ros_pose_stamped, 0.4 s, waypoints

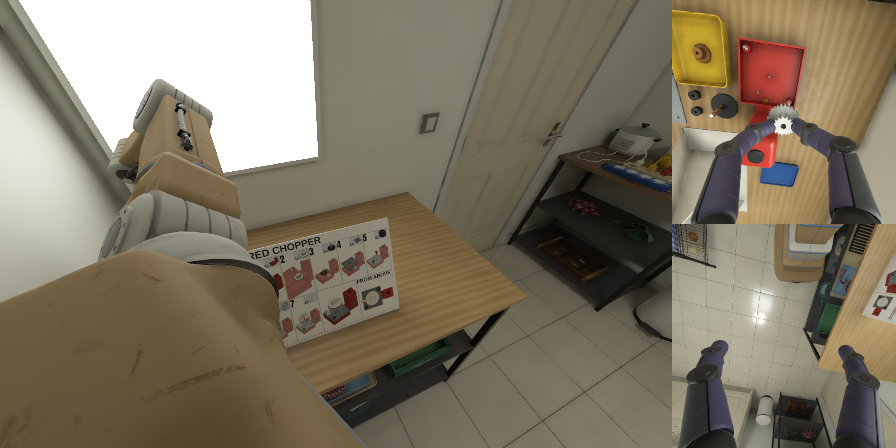R 409 -138 560, 0 0 -100, 0 100 0, 126, tips 0 -74 146, 0 74 147. L -28 733 188, 0 0 -100, 5 100 0, 14, tips 0 15 146, 0 -16 146. Base. Head 57 40. Camera 58 76 722, 41 64 -65, 84 -54 0
right_pose: {position: {x: 0.4091, y: -0.1376, z: 0.5599}, orientation: {x: 0.000, y: -1.000, z: 0.001, w: 0.001}}
right_gripper: {position: 0.1261}
right_thumb: {thumb_x: 0.0000, thumb_y: -0.0744, thumb_z: 0.1461}
right_index: {index_x: 0.0000, index_y: 0.0736, index_z: 0.1467}
left_pose: {position: {x: -0.0280, y: 0.7335, z: 0.1875}, orientation: {x: 0.027, y: 1.000, z: -0.002, w: 0.002}}
left_gripper: {position: 0.0142}
left_thumb: {thumb_x: 0.0000, thumb_y: 0.0152, thumb_z: 0.1458}
left_index: {index_x: 0.0000, index_y: -0.0157, index_z: 0.1463}
base: {forward: 0.0000, left: 0.0000, turn_left: 0.000}
head: {pan: 1.001, tilt: 0.701}

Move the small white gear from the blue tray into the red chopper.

right_pose: {position: {x: 0.4099, y: -0.1377, z: 0.5596}, orientation: {x: 0.000, y: -1.000, z: 0.001, w: 0.002}}
left_pose: {position: {x: -0.0360, y: 0.6775, z: 0.0980}, orientation: {x: 0.011, y: 1.000, z: -0.001, w: -0.001}}
left_gripper: {position: 0.0002}
left_thumb: {thumb_x: 0.0000, thumb_y: 0.0036, thumb_z: 0.1411}
left_index: {index_x: 0.0000, index_y: 0.0023, index_z: 0.1393}
base: {forward: 0.0001, left: 0.0000, turn_left: 0.000}
